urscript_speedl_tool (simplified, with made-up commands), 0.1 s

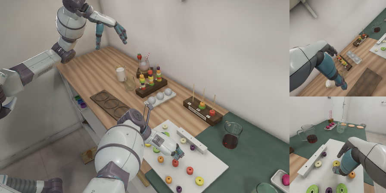R 56 707 527, 35 89 30, 65 0 -76, 24, tips 21 27 153, 22 89 155, 9 54 93. L -213 358 956, 0 100 0, -95 0 -32, 119, tips 21 14 152, 30 -130 154, 6 -130 154. Base. Camera 756, -7 60 80, 99 11 0

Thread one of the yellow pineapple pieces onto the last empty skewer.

right: speedl(in_tool([-0.020, 0.008, 0.052, 0.00, 0.00, 0.00]), a=5)
right: rq_move(203)
right: set_thumb([0.000, 0.000, 0.000])
right: set_index([0.000, 0.000, 0.000])
right: set_middle([0.000, 0.000, 0.000])
left: speedl(in_tool([0.000, 0.000, 0.000, 0.00, 0.00, 0.00]), a=5)
left: rq_move(0)
left: set_thumb([0.000, 0.000, 0.000])
left: set_index([0.000, 0.000, 0.000])
left: set_middle([0.000, 0.000, 0.000])
set_base([0.000, 0.000, 0.00])
